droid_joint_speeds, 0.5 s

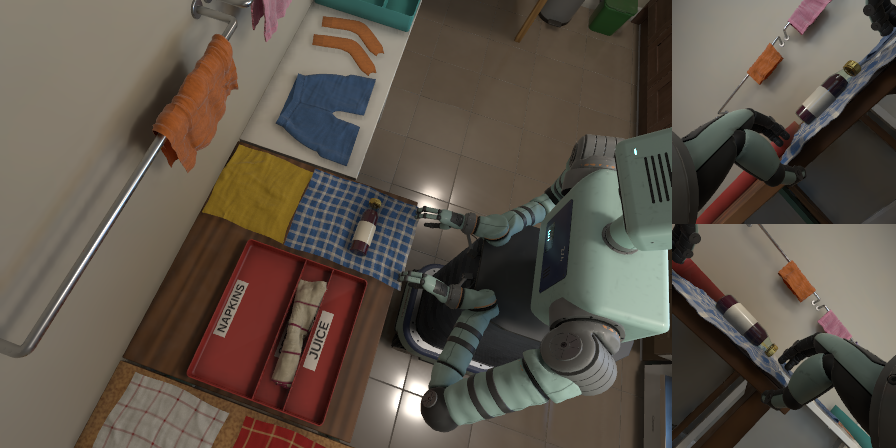R joints -10 16 -47 130 -54 -59 79, 367 -88 16, 70 0 -71, 71 0 70, 42, tips 13 12 104, 18 67 105, 3 67 105. L joints 43 42 -95 133 -4 -133 145, 367 107 13, 70 0 -71, -71 0 -70, 41, tips 12 -13 104, 18 -67 105, 3 -66 105. Torso joints 201. Base. Camera 559 425 1024, 4 -38 -92, -95 -31 8

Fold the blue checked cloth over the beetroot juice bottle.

[0.07, -0.02, 0.06, -0.07, 0.06, 0.03, -0.02, 0.48, 0.000, 0.000, 0.000, 0.000, 0.000, 0.000, 0.000, 0.000, 0.000, 0.06, 0.02, 0.03, -0.07, 0.02, 0.10, 0.00, 0.48, 0.000, 0.000, 0.000, 0.000, 0.000, 0.000, 0.000, 0.000, 0.000, 0.000, 0.000, 0.000, 0.000]
